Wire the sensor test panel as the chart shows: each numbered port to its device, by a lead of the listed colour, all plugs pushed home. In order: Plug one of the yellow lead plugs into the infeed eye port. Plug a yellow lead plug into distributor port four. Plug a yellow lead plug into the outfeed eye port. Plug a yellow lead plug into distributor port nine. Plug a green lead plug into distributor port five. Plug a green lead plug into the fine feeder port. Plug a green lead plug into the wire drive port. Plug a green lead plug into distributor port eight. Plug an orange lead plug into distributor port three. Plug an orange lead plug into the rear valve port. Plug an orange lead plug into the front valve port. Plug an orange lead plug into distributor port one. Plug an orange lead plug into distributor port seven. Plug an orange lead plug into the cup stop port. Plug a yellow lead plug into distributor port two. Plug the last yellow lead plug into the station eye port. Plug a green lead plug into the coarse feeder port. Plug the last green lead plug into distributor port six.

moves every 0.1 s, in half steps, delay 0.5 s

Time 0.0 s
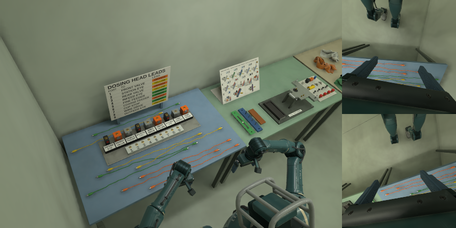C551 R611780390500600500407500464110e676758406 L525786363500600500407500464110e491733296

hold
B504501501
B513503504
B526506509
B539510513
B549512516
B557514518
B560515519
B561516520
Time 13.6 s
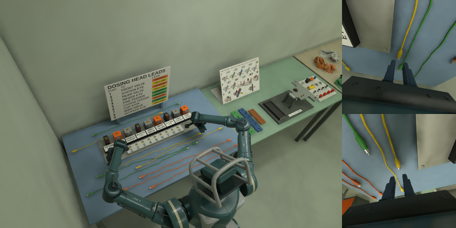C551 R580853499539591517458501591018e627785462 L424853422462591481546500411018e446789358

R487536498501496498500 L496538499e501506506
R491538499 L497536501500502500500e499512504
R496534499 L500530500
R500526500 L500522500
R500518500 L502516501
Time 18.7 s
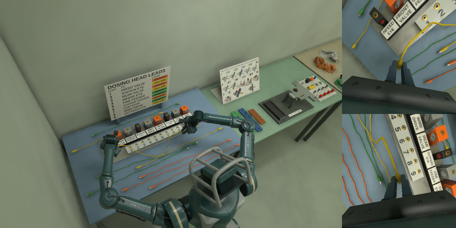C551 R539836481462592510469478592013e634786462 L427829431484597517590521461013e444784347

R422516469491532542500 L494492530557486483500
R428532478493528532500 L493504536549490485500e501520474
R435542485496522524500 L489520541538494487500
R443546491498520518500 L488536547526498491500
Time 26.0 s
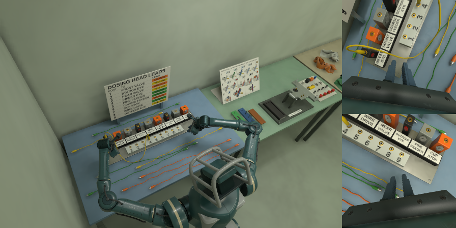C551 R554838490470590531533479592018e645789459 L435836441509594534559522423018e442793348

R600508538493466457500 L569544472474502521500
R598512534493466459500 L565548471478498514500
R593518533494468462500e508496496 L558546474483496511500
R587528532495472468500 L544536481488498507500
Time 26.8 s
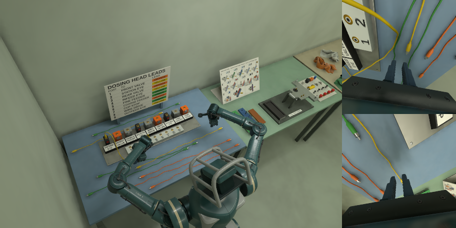C551 R597843505518597516475489596018e651788457 L463850429465592485545503411018e451787368

R527524511501490491500
R514514504
R504506501
hold
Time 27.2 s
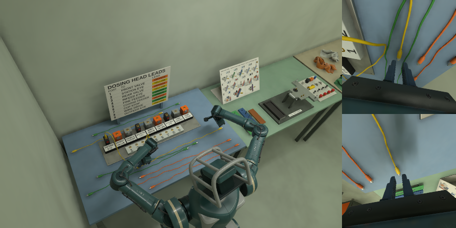C551 R613850511533593519456498590018e654790456 L469855427462591481545500411018e453789373

hold
hold
hold
hold
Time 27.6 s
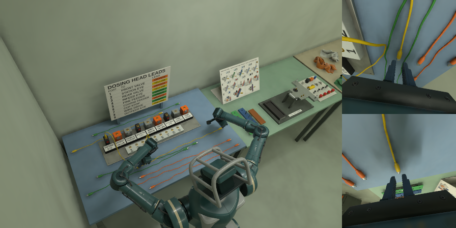C551 R618855513537591521451500587018e656792455 L469855427462591481545500411018e453789373

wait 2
R496508499500498500500 L497510501500498500500
R494520498 L496520502500494500500
R495532497498498499500 L498532503500494500500e505506511
R497536498 L499536502500496500500e503512509
R500532500500498500500 L500532500e501512506
R500524500 L500526500e501512506
R500516500 L500516500
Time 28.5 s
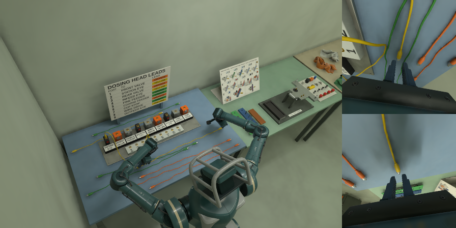C551 R618855513537591521450500587018e656793455 L468856427462591481546500411018e453789373

R500510500 L500510500
R500506500
hold
L500506500498500499500
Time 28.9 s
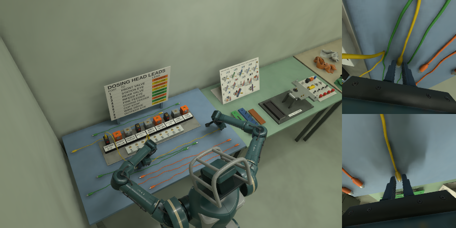C551 R617862513537591521449501586018e655795456 L468863427463591479549500413018e453792375

hold
hold
R500506500499500502493 L500506500500500500493
R500504500 L500504500
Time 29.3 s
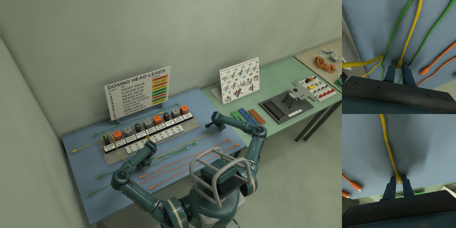C551 R617864513537590522449500586018e655795456 L468864427463591480549500413018e453792375

hold
R499502502500500500500
hold
L499504502500500500497
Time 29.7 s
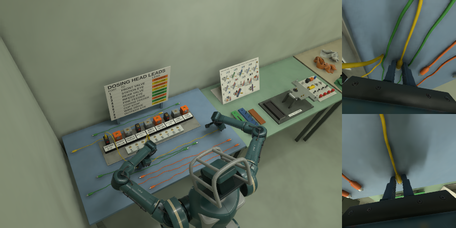C551 R617864513537590522449500586018e655795456 L468864427463591479549500413018e454792375

hold
R499500502 L499502502
R499492502 L499492502
R497478501 L501480503
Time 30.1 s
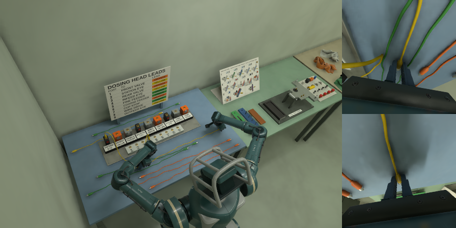C551 R617864513536591521449501586013e655795456 L468864427463591479549500413014e454792375

R489454495 L511454505
R482438488 L521438509
R477440487 L523440513
R481456489 L519456511
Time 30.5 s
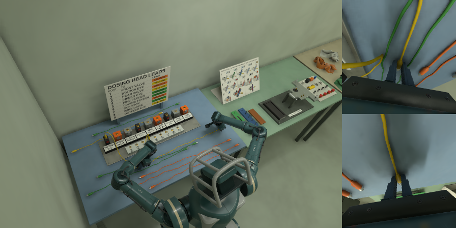C551 R617864513536591521449500586013e655795456 L468864427463591479549500413014e454792375

R487476494 L512476508
L505490503
hold
hold
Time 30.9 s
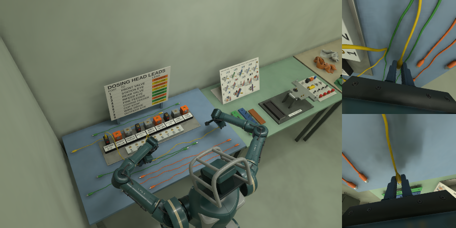C551 R614854511536591522449500586013e655792455 L471854429463591479549500413014e454789376

hold
hold
hold
R490490501501508506500 L506494506507500493500
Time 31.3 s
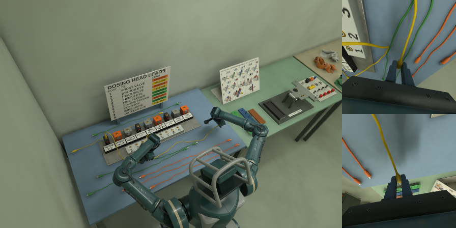C551 R612849510536591521449500586013e654790456 L473850430463591479549500413014e456786377

R478480500504518515500 L515486517516502484500
R460464499508530524500 L528474531526502472500
R448454499509542533500 L538464540536504461500
R438446499510550538500e490482501 L544458546541504453500
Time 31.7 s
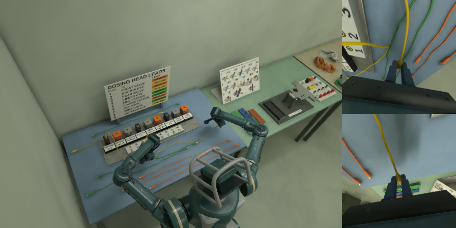C551 R612849510536591521449500586013e654790456 L473850430463591479549500413014e456786377

R432442500513552542500e491478499 L547456548545502451500
R430440501512552544500 L548458551545498451500
R429446498512548544500 L546462550543494454500
R421456500514544548500 L544470546542484456500
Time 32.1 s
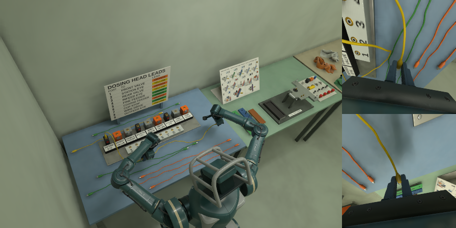C551 R606844510528594520464491593013e653789456 L477846435477597492549505413014e454786374

R411466500514536551500 L540478541539472459500e483526464
R402476499517528554500 L537484539538462461500e486520467
R395482499519522558500 L535488541536458461500
R392488500520520557500 L535490538534458460500
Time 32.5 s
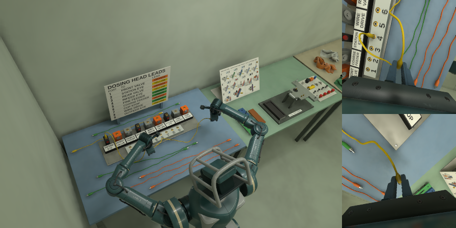C551 R592832510505598521506478597013e651786456 L487837445512596524552515416014e448789365

R391488501522520558500 L535490538533458462500
R391490502522518558500 L534492535532460463500
R393492501520516557500 L535490533531462465500
R400504503515512549500e467524517 L527490525525470473500
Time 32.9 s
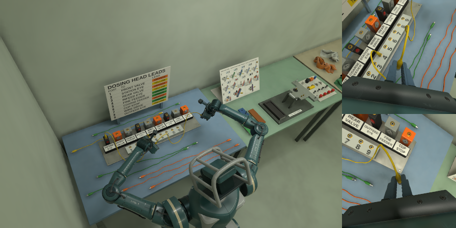C551 R572825510476591534539477589013e651786456 L496833454529578555574519435014e445795358

R410516505512508539500 L515492517517480482500
R425534508510504528500 L506496509509490489500
R436548510506500521500
R443552513503496514500
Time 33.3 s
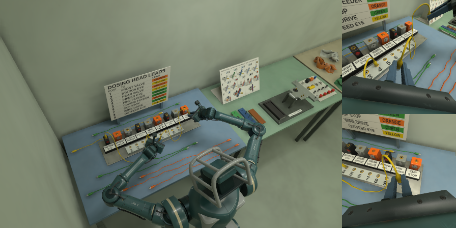C551 R549822510448568552560485579013e650790458 L503831462526554580593508464014e444801357

R451544513502496511500
R466534508503498507500
R479522506502498504500
R489510502
